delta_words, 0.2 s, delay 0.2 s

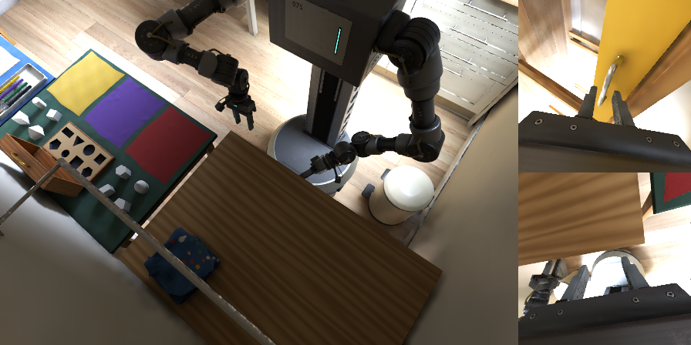R -141 1058 634, 4 96 -29, -78 21 59, 58. L 73 1233 464, -86 36 -36, -25 -91 -32, 28. Base. Camera 1949, -7 93 37, 100 8 0

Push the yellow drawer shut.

R left 1 close 1 L right 50 up 32 away 21 tipaway 7 cw 1 tipright 4 B500500500
